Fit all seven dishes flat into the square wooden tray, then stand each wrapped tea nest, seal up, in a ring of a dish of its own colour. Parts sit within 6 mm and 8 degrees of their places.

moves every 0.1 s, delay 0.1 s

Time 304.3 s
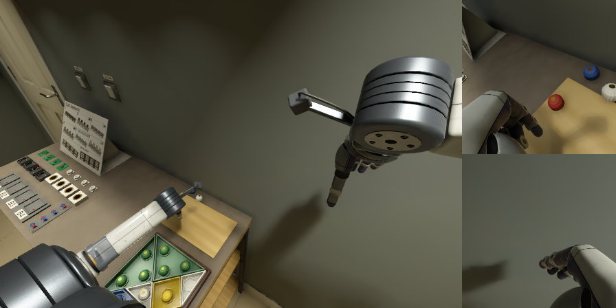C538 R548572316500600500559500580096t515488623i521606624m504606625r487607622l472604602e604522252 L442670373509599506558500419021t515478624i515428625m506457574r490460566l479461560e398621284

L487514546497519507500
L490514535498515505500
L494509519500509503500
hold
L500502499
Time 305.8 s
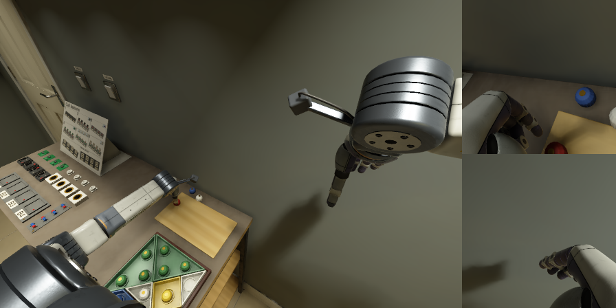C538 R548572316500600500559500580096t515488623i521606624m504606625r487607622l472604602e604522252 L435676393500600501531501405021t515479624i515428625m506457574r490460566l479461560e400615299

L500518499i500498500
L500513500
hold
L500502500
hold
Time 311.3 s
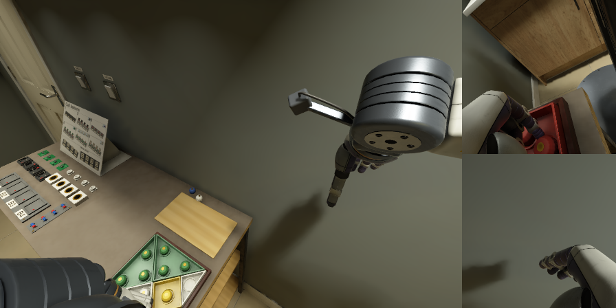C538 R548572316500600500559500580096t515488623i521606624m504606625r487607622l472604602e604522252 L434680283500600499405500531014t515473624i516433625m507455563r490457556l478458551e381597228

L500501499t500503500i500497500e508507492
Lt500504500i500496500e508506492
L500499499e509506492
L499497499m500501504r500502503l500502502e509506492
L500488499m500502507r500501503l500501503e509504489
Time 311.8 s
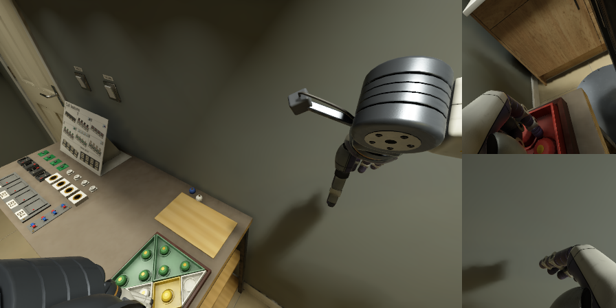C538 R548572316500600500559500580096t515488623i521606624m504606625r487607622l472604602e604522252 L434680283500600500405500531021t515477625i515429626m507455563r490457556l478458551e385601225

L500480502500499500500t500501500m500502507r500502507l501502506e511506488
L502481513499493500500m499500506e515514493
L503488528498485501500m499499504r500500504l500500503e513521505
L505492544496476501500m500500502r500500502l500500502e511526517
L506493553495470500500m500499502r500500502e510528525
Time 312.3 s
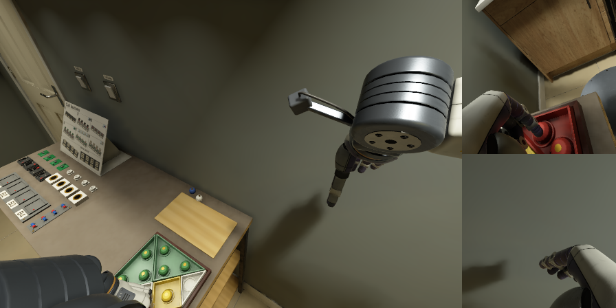C538 R548572317500600500559500580096t515488623i521606624m504606625r487607622l472604602e604522252 L434673288500600499402500521021t515479625i515428626m506457572r490459564l479461557e391606222

L506493559495467500500e512530528
L506494559496467500500l501500501
L506495558496468499500m500500501e509522531
L506497558496468498500e509520532
L506498558496467498500
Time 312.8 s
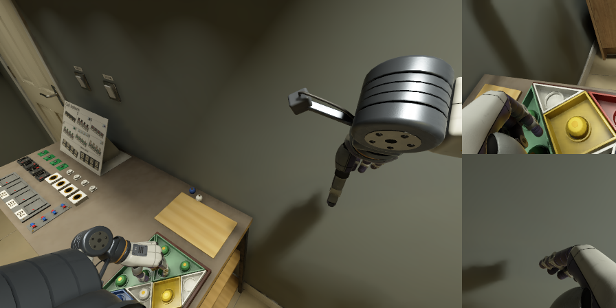C538 R548572316500600500559500580096t515488623i521606624m504606625r487607622l472604602e604522252 L438669315503599490405500468022t515479625i515428626m506456574r490459566l479461559e396619236

L506499558497467498500
L506499558497467497500
L506500558497467497500
L506500557498467497500e532521532
L506501557498467496500
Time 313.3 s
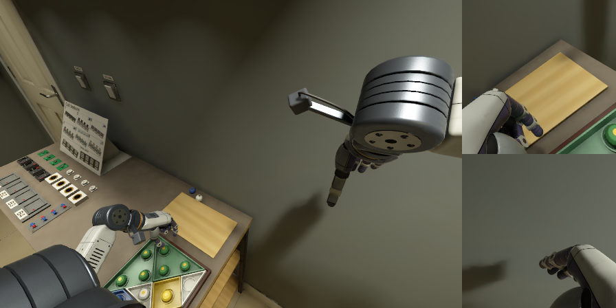C538 R548572316500600500559500580096t515488623i521606624m504606625r487607622l472604602e604522252 L441669344515598488438500422022t515479625i515428626m506457574r490459566l479461559e406630253

L506502557499467496500
L506502556499467496500
L506503556500467496500
L506505556500467496500
L507507555501467496500
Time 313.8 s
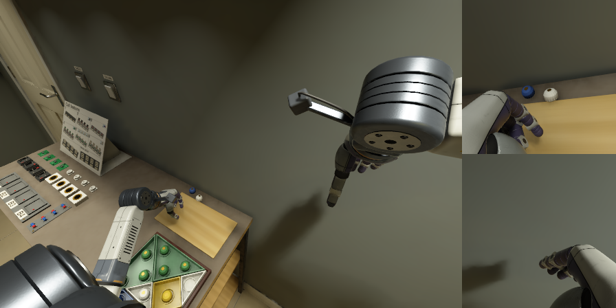C538 R548572316500600500559500580096t515488623i521606624m504606625r487607622l472604602e604522252 L445669373528596497491500400022t515479625i515428626m506457574r490459566l479461559e424638270

L507509556501467497500e540500537
L508512555502468497500e531494538
L507514554502468497500e527490539
L506514545502473498500e525489535
L505513535502479499500e523490528
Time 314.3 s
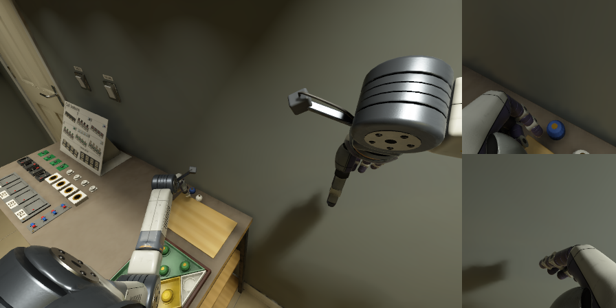C538 R548572316500600500559500580096t515488623i521606624m504606625r487607622l472604602e604522252 L448674402532594515545499411022t515479625i515428626m506457574r490459566l479461559e442637290

L503508519502488500500e516493515
hold
L500501499
L500501499
hold
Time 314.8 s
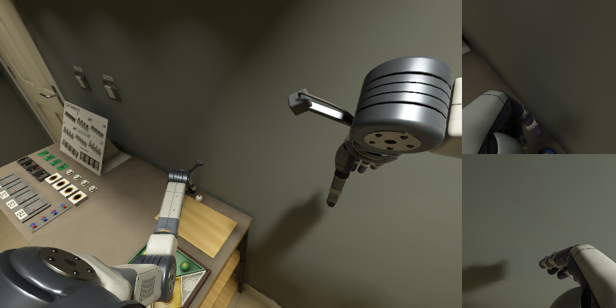C538 R548572316500600500559500580096t515488623i521606624m504606625r487607622l472604602e604522252 L450677412530593523562500422022t515479625i515428626m506457574r490459566l479461559e449634298

L500506500t500503500i500498500
L499514499
L499519498
L499516499
L500510500
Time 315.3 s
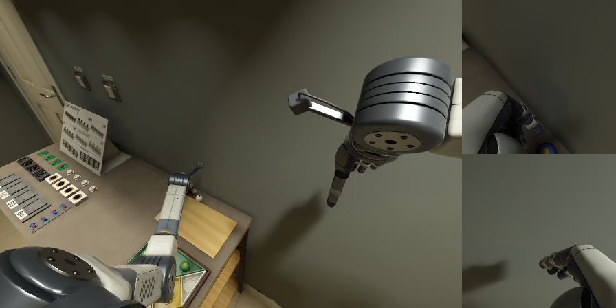C538 R548572316500600500559500580096t515488623i521606624m504606625r487607622l472604602e604522252 L450682411529593523562500421025t515481625i515426626m506456574r490459566l479461559e449634297

hold
L500501500
hold
hold
Lt501493500i500507500
L500501500
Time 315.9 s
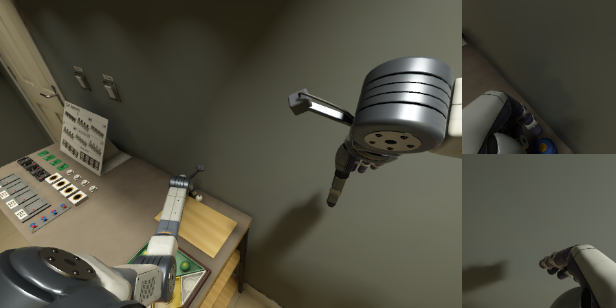C538 R548572316500600500559500580096t515488623i521606624m504606625r487607622l472604602e604522252 L450684411529593523562500421025t515481625i515426626m506456574r490459566l479461559e449634297

L500502500t500494500i500507500
L500502500t500495499i500507499
L500502500t501486497i502515496m500500497r500500498l500500498
Lt502481495i503519494r500500497
L500498500t501485496i502515495m500500497l501500497
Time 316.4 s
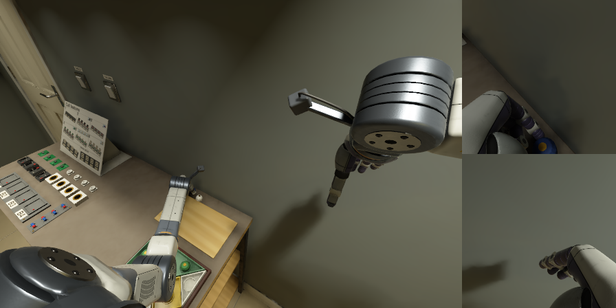C538 R548572316500600500559500580096t515488623i521606624m504606625r487607622l472604602e604522252 L450685411529593523562500421014t515474624i515434626m506456573r490459565l479461558e449634298

L500492500t500488497i501512497m500500497r500500497
L500482500t500491498i501509498m500500497r500500497l501499498
L499475498500501500500t500492498i501508498m500500497l500500498
L496477487500507500500t500494498i501507498m500500497r500500497l500500498
L492483473500515500500t500495499i500505499m500500497l500500498
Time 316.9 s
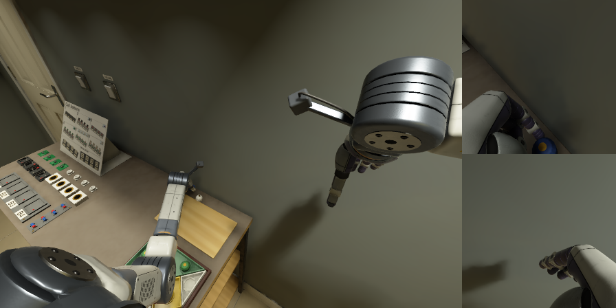C538 R548572316500600500559500580096t515488623i521606624m504606625r487607622l472604602e604522252 L449677411530593523561500421014t515474624i515434626m506456568r490459561l479460555e449634297

L487487459500524500500m500499498r500499498
L485486450500530500500t501490498i501508498l500499499
L484488444499533499500t501488497i502512497m500499499l500499499
L486491443499533499500t501490498i502511497m500500498r500499498l500499499
L486494444500533499500m500500498l500499499
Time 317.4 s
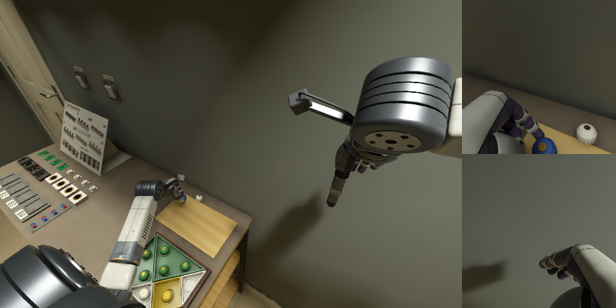C538 R548572316500600500559500580096t515488623i521606624m504606625r487607622l472604602e604522252 L443671388536593508520500402015t515474624i515434626m506455565r490459558l478459553e427637280

L486496444500533499500m500500498l500499499
L485498444500533499500i501510498r500499499
L485499444499533499500
L485500444499533499500e468480476
L486499445499532499500t500492498i501508498e475481478
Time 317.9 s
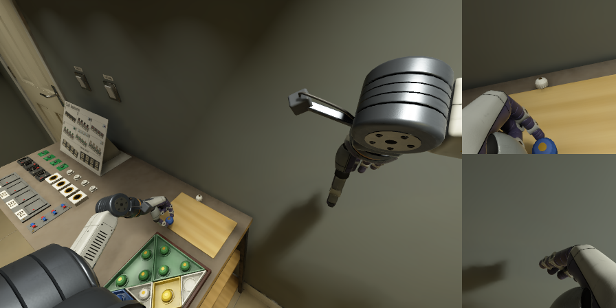C538 R548572316500600500559500580096t515488623i521606624m504606625r487607622l472604602e604522252 L436669359534593487465500406015t515474624i515434626m507455563r490457556l478458551e401628263

L486500444500532499500t500494499i501506498m500500501e478482479
L486501444500533500500t500495499i501505499m500500502r500500501l501501501e480481481
L486502444499533500500t500496499i501504499m500501504r500501503l501501502
L486502444499533500500t500492498i501507498
L486504444499532499500t500491498i501509498m500500501r500500501
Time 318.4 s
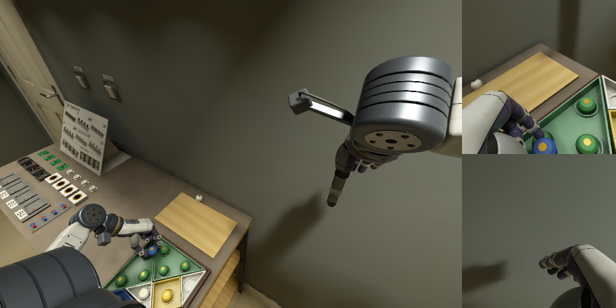C538 R548572316500600500559500580096t515488623i521606624m504606625r487607622l472604602e604522252 L428669330522593471420500439015t515475624i515433626m507456566r490458558l479459553e390618252

L487506442499533500500t500489497i501512497m500499498r500499499l500500499
L487507442499533500500t501483496i502517495r500499498
L487508444499532500500m500499498l500499498
L489508453499527500500r499500498
L491507464499521500500t501486496i502514496m500500499
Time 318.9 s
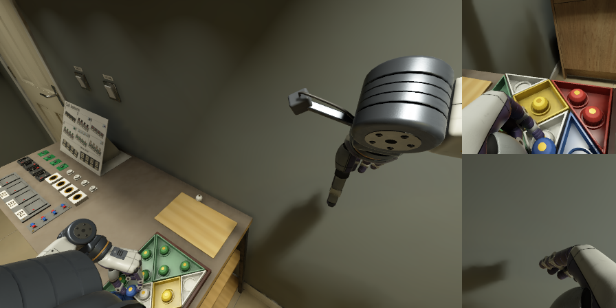C538 R548572316500600500559500580096t515488623i521606624m504606625r487607622l472604602e604522252 L421672302504593463400500490014t515473624i515434625m507455564r490457557l478458552e384609244

L495504480499512500500t501489497i502511497m500500499
L498502492t501492498i502509498r500499499
Lt500493498i501508498r500499500
Lt500492498
Lt501489498i501510498
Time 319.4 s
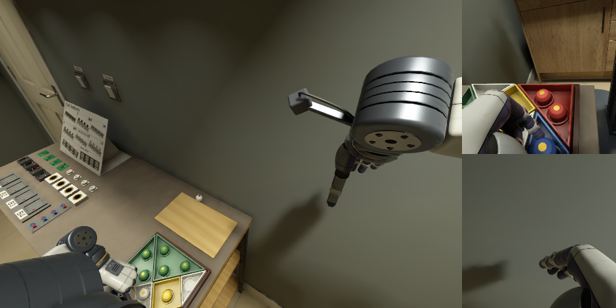C538 R548572316500600500559500580096t515488623i521606624m504606625r487607622l472604602e604522252 L419674294498593462400500505015t515474624i515434625m507455563r490457556l478458551e382606242

L500505500t501485496i502514496
L500512500
L501516499t501488497i502513496
L501514500t501489498i502512497
L500509500t501490498i502511497r500500499
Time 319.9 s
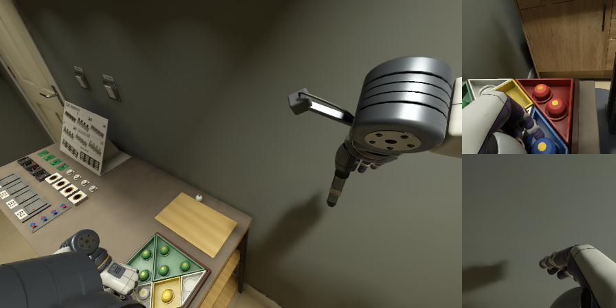C538 R548572316500600500559500580096t515488623i521606624m504606625r487607622l472604602e604522252 L419678294498593462400500505014t515474624i515434625m507455563r490457556l478458551e382607243

L500504500
Li501510498
Lt500490498
hold
Lt500493499i501507499
